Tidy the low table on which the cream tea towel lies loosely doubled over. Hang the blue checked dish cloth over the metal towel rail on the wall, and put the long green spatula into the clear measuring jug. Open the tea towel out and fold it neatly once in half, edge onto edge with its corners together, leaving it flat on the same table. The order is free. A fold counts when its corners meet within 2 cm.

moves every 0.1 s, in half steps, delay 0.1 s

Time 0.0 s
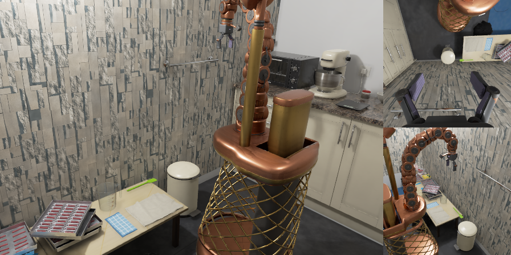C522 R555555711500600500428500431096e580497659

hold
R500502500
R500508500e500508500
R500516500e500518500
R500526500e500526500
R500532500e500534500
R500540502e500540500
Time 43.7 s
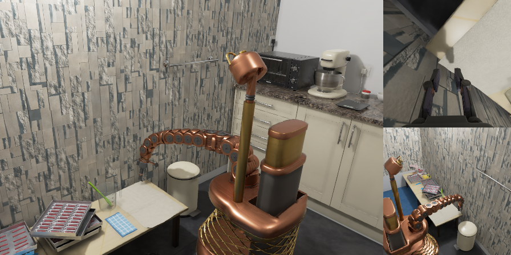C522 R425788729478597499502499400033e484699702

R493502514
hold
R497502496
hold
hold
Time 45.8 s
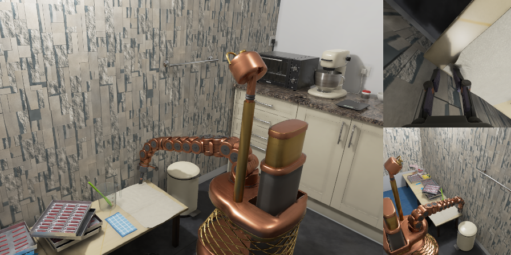C522 R426797728481598498503498400032e484709701

hold
R504504499500516500500
R508504500500528500467
R508504498500522498500
hold
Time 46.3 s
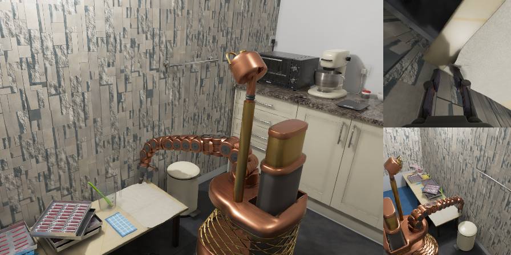C522 R426796728481598500490498400026e483706700

hold
hold
hold
R502504500
hold
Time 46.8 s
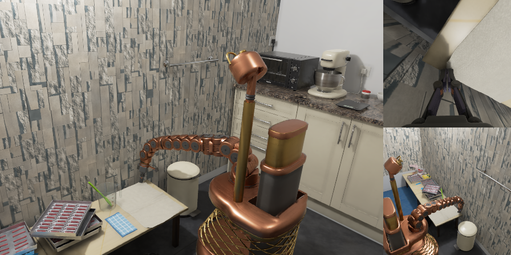C522 R426797728481598500490498401001e483706700

hold
hold
R497500505509502502500
R490490512516502507500
R484470513522500510500
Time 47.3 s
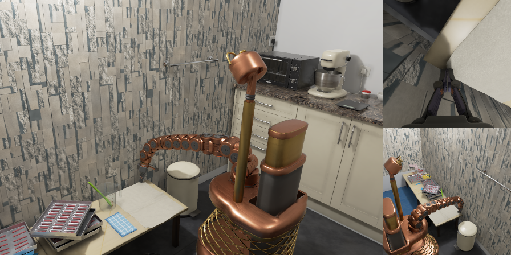C522 R426796729479598505489503401001e482703698

R482444514522498510500
R485414505515494503500
R497400496505490495500
R507392484500482492500
R526404466497478486500
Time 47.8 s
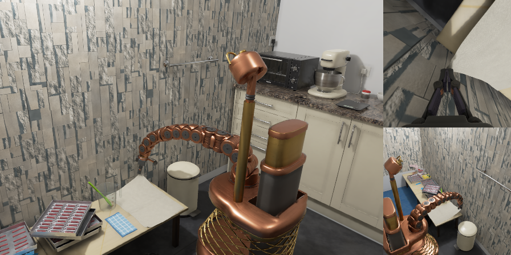C522 R424775729476596514496514401001e481681694

R544428448494474481500
R557452437491470477500
R562472434491470477500
R557474439492472479500
R547484451492478481500
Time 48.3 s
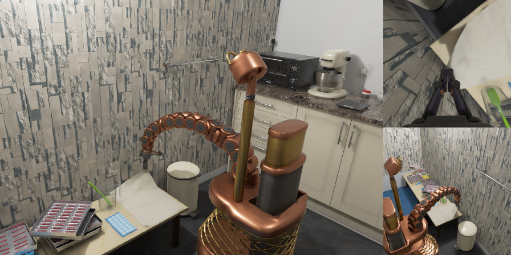C522 R438762714490599506523508403001e485662688

R530486467493484487500
R516494480
hold
hold
R500500500500500498500
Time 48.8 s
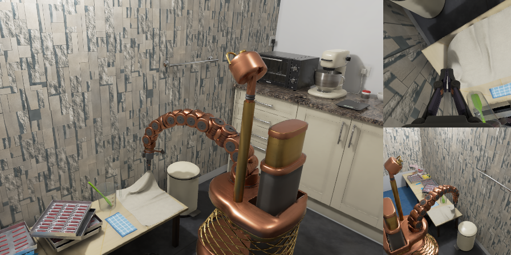C522 R442760710495600503530504405001e485659686

hold
hold
hold
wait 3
R516496489500492500500
R533490473500482498500
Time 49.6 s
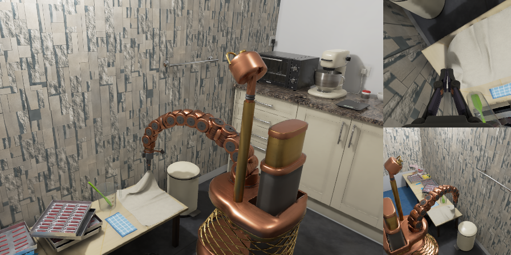C522 R443760709496600502532504405001e486658686

R549484459499472496500
R559478449499466496500
R566478444497464495500
R565478440497462495500
R564484434499462494500
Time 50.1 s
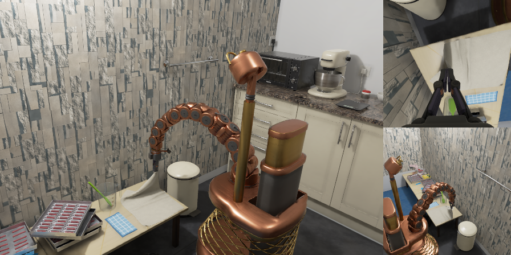C522 R459756696499600500558501419001e492646677

R555484429499462496500
R550492424499462496500
R547498421498460498500
R547508419498460498500
R549520419500462498500
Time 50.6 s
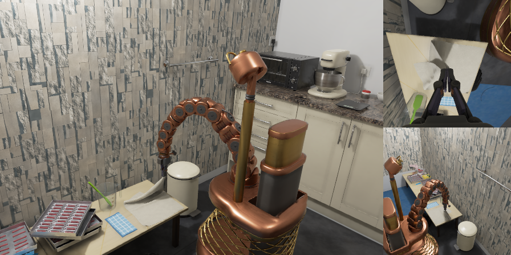C522 R473754676500600500583500444001e498638665

R553534422500462498500
R556546427500462500500
R558562437498466500500
R561572447498468498500
R555576462500472500500
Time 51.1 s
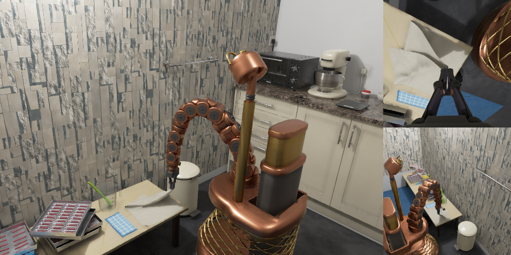C522 R488768659500600500596500473001e498646656

R554578473500476500500
R546574486498482500500
R543568491498488500500
R536560497500492500500
R533560499500492500500
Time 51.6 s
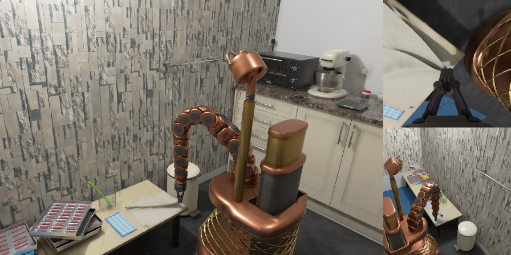C522 R500788655500600500599500488001e495664656

R527550501500494500500
R518538500500496502500
R512520500
hold
hold
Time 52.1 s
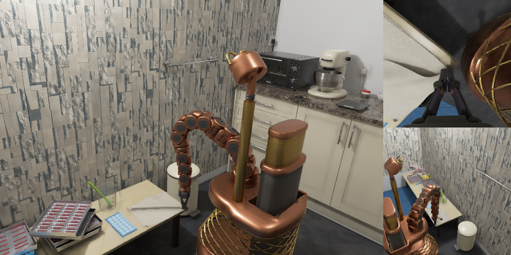C522 R505796655500600500600500492001e494674657

hold
hold
R497480496
R496458493
R503454487
R513470483
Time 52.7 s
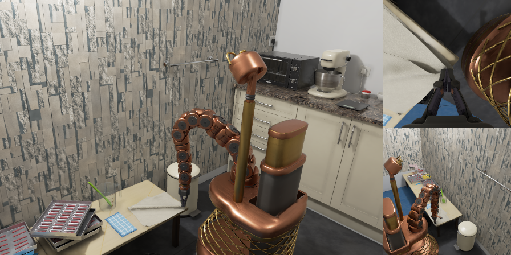C522 R505789654499600500600501492000e495667655

R515500485
R516530490500500498500
R512542498
R504536501
R502522502
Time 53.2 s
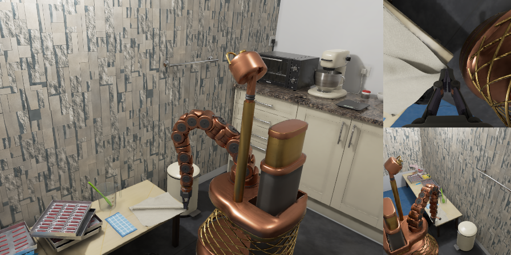C522 R508795652500600500600500492000e494673653

hold
hold
hold
hold
R503494495
R506492491
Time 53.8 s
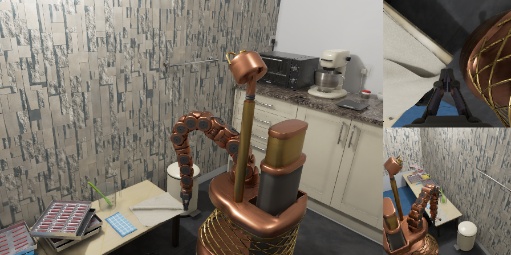C522 R508795651500600500600500492000e494674653

R508498488
R506506491
R505506493
R502502498
hold
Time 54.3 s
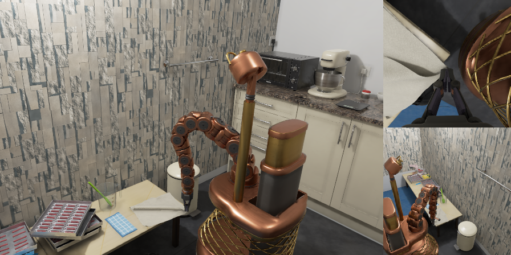C522 R510796649500600500600500492000e494675651

hold
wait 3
R500500500500500500529
hold
hold
hold
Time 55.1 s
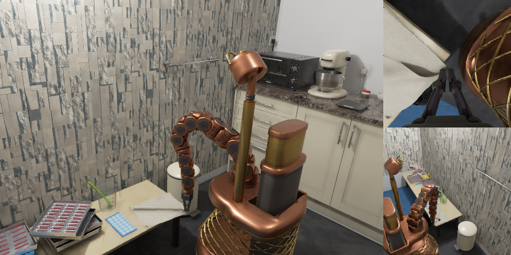C522 R509796649500600500600500492012e494675651

hold
hold
R500496500
R500478500
R495458503500504500500
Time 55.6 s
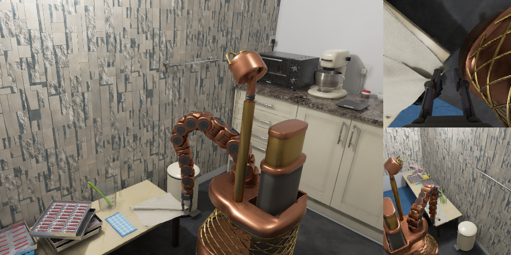C522 R509795649500600500600500492030e494672651

R478450513500514500500
R460454523500526500500
R449468529500534500500
R449484529500536498500
R447492531500536500500
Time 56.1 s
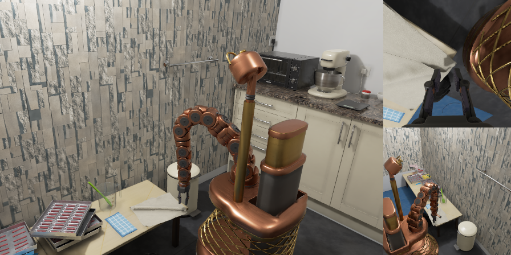C522 R501784654500600500596500472030e496661655

R443492532500536502500
R447492531500538500500
R443494532500538500500
R445496532500536500500
R442500534500536502500
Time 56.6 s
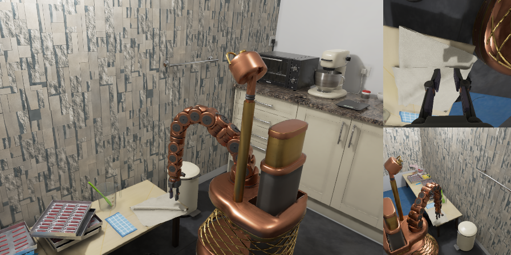C522 R486783662501600500581499442030e492660660

R442502534502536500500
R440504535502538500500
R440508535500538502500
R438512537500536502500
R438514537500536500500
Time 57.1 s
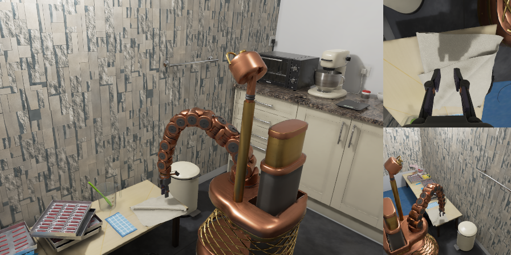C522 R470784671501600500557499418030e485664663

R434514538500536502503
R442518534500534502500
R445516532500532502500
R458512525500524502500
R473510518500516502500
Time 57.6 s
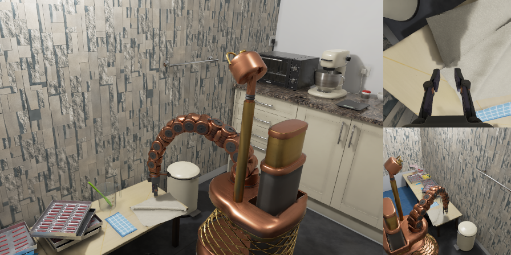C522 R454788679501600500529499404033e480673668

R486504511500508502500
hold
hold
hold
hold
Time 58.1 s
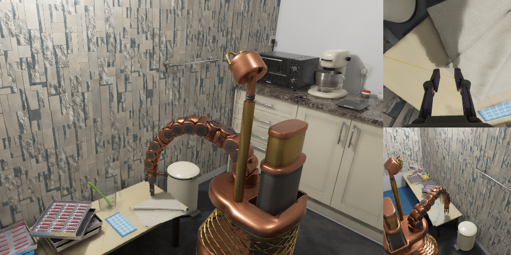C522 R451789681500600500524500403033e480674670

R498510500500506500500
R495520503498512498500
R493528506496516499500
R493530506496516501500
R496532503498510500500
R498526500
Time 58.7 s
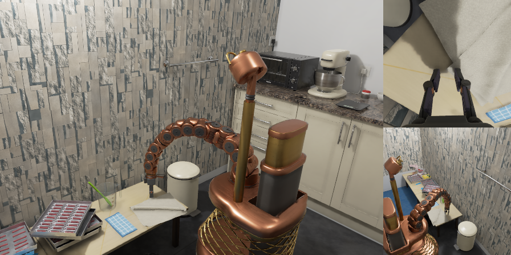C522 R450795682501600497513497401033e479681673

R500514500
hold
R500506500500502502467
hold
R500506500500500500500
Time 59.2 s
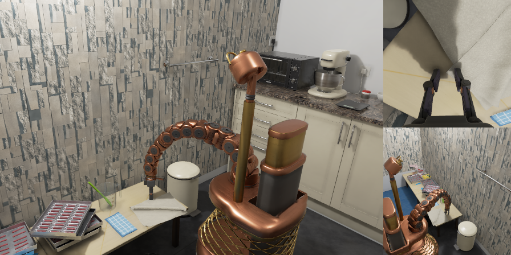C522 R450797682501600497512497401032e479682673

hold
hold
hold
hold
hold
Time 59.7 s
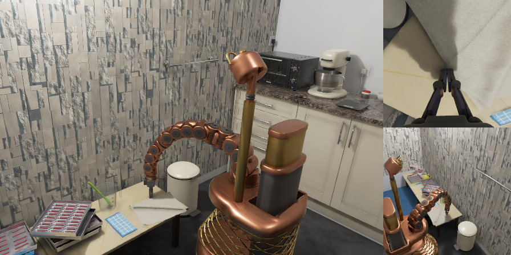C522 R450797682501600496512496401002e479683674

hold
hold
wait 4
R502486489
R501464475
R500438461502502500500
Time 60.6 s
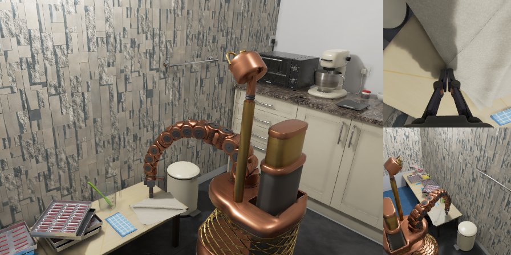C522 R450795681501600497512497401001e479679671

R500422451502506500500
R500416441500508500500
R501414436500508500500
R500418433500508498500
R500422429500508498500
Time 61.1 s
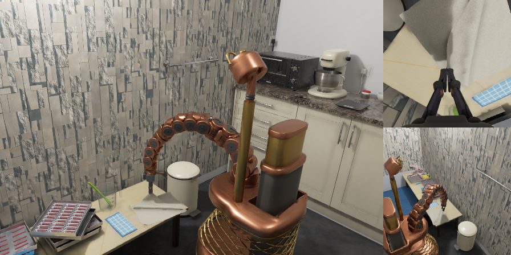C522 R450774666499600498506498400001e481658654

R500432422500510498500e514446418
R501444414500510498500e514456411
R500478410500512498500e505484415
R499514406500512498500e496510419
R500546410500512498500e487538429
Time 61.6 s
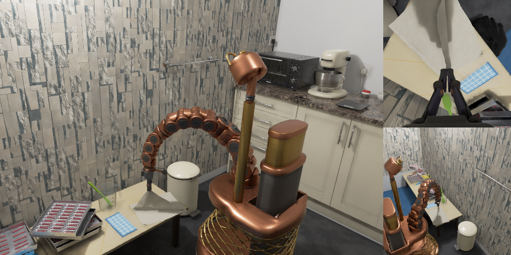C522 R451762644500600499497499400001e484651632

R501558416500510500500e487548435
R500566422500510500500
R496566429500510502500
R497568437498508502500
R500564441498506500500
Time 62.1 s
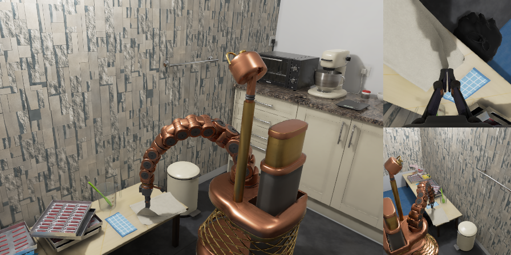C522 R452779623501600500488500401001e481665617

R497548456500506500500
R500534471
R500518488
R497506496498500502500
hold
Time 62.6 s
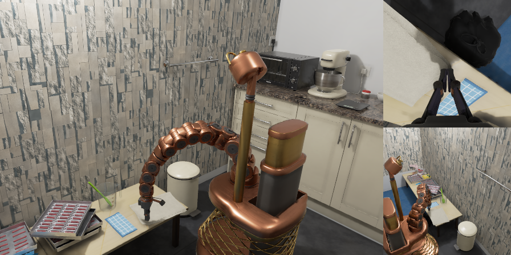C522 R452789614501600500484500401001e480673613

R500498500
hold
hold
hold
R495516495
R489532488
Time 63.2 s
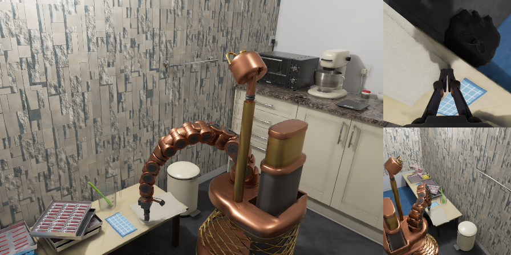C522 R452789614500600500484500401001e480674613

R487536486
R487530488500500500529
R494518493
hold
R500500500
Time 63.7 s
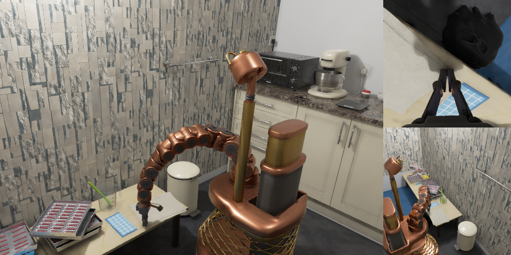C522 R450796612501600500485500401008e478680614

hold
hold
hold
hold
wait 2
R500476502
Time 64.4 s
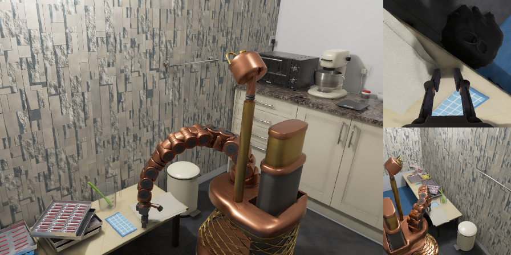C522 R450796612501600500484500401030e478680614

R502452510
R507442542500502500500
R511452575
R513466595500502500500
R516478607500504500505
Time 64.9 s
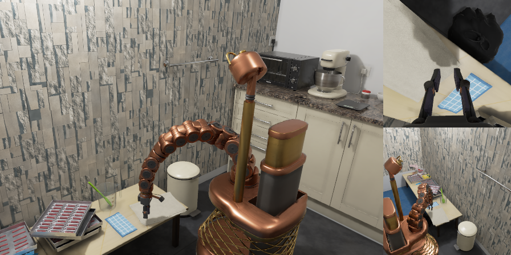C522 R451784625500600500483500401030e479668621

R519492611
R517502613500502500514
R519514611502502500500
R518522609502504500516
R517528603
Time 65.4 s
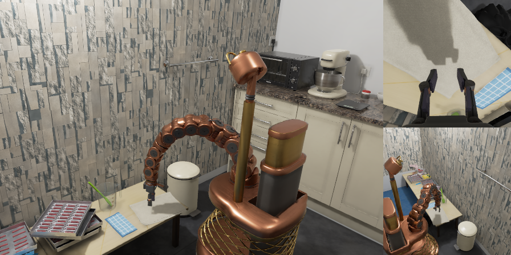C522 R455786654500600499480499402048e479668645

R515530593502502500512
R511524571
R508516549
R505508525
hold
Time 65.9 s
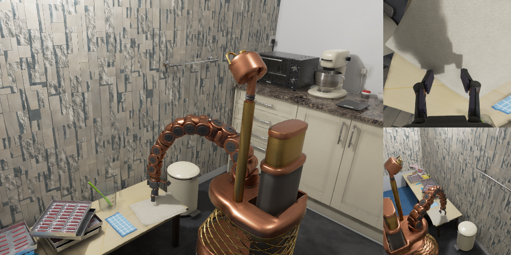C522 R457791671500600500480500402060e481673660

hold
hold
hold
R506516499
R510532498
R510536500
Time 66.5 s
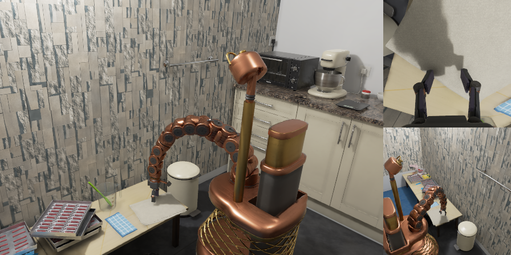C522 R459794671500600500479500402060e480676660

R506528501
R502516502
R498506500
R486506503500494500500
R473506506500490500500
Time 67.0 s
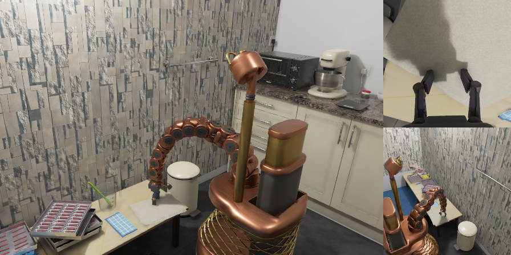C522 R458798671500600500481500402060e480679661

R463506508500486500500
R459506508500484500500
R463506508500486500500
R469506506500488500500
R478506504500492500500
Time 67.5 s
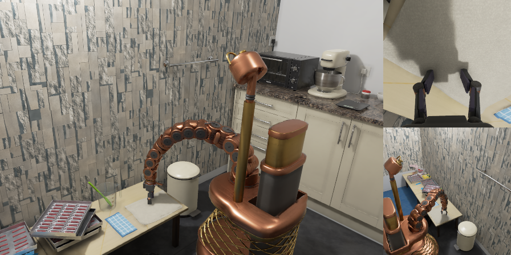C522 R448798673500600500493500400060e478683664

hold
hold
hold
R500484498
R498460490500496500500
R490446463500488502500
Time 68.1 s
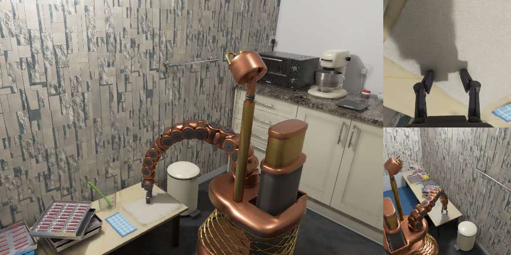C522 R447794672500600500495500400060e478680663

R484450434500478500500
R478466411500470498500
R472478402500466500500
R472486395498466500500
R477490397498466500497
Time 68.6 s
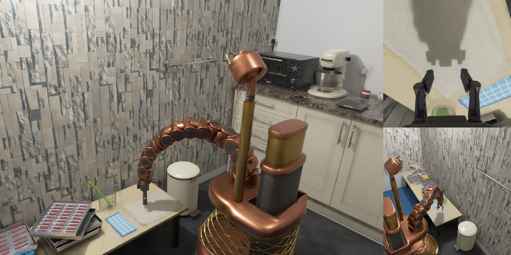C522 R442785649500600500521501402060e476673644

R477494397498466498500
R475498397500468498495
R472502395500470500500
R475506397498470500496
R475510397498470500500
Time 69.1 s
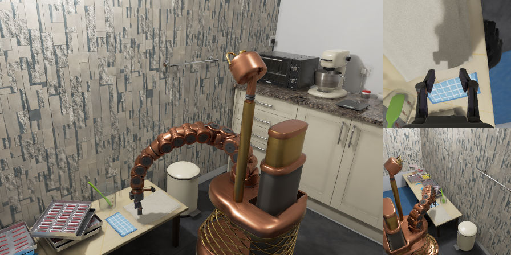C522 R436785622501600501549500413051e475677627

R475514397498470500496
R476516405498474500500
R478516415498478500500
R482512434498482502500
R491508457498488502500
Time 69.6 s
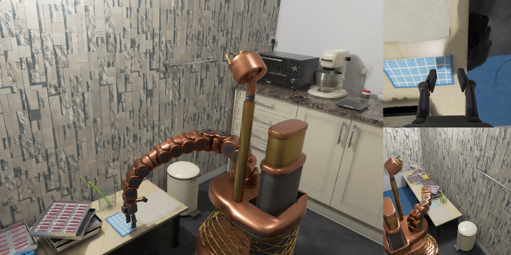C522 R431788598501600500567500426047e472686615

R496506478498494500500
R496502493500498500497
R498498500
hold
hold
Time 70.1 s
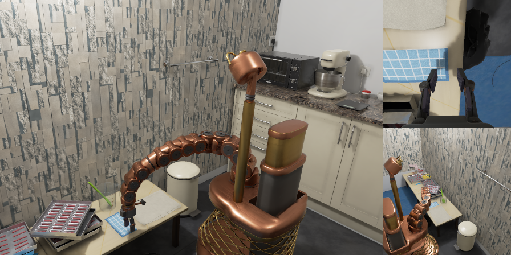C522 R430789595500600500569500428044e472688614

hold
R496512503
R493524506500500502500
R493530506
R497528505502500502500
R499528504
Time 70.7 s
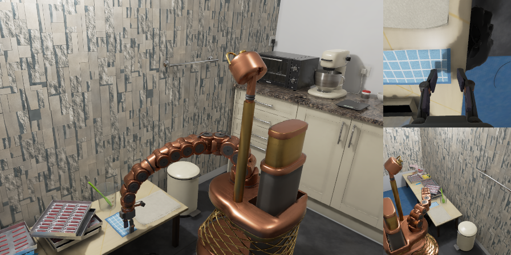C522 R429794596500600501569501428044e471693614

R500522502
R500512502
hold
hold
R502504500500500500460
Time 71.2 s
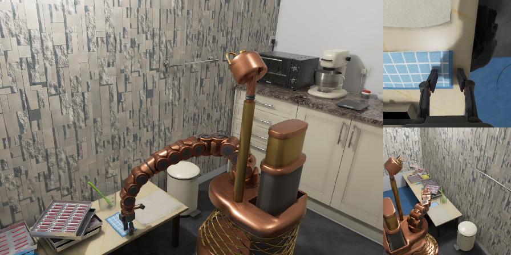C522 R429797596499600502569502428044e470695614

R502504500500500500460
R504504499500500498460
R504506499498500498462
hold
hold
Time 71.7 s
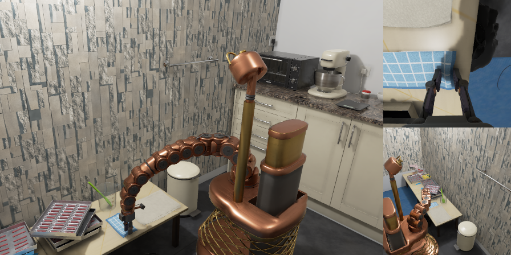C522 R428797597498600502569503428017e471694614

hold
hold
hold
hold
hold
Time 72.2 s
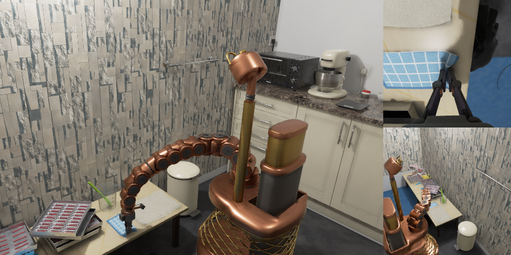C522 R428797597498600501569502428004e471694614

hold
R506482501
R509454506502500500500
R509420513
R509400514502500502500
R513390522504500501500
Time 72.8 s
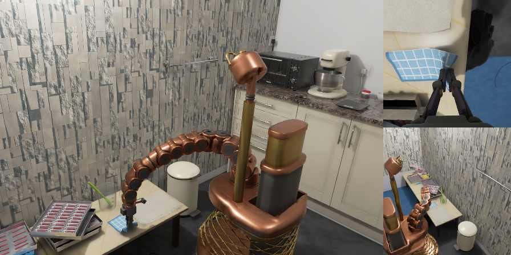C522 R430782598497600502569504428004e475680614

R515390525505500503500
R516396529505500503500
R519404533507500503500
R521416534509500502500e542424475
R521422534509500504500e536428466
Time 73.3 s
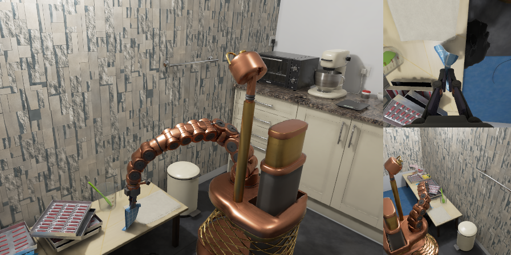C522 R435757607493599507569510428004e486657610

R519424533507500507500e540430465
R525422542509500506500
R529416551512500508500
R532414559514500509500
R536414566515500511500
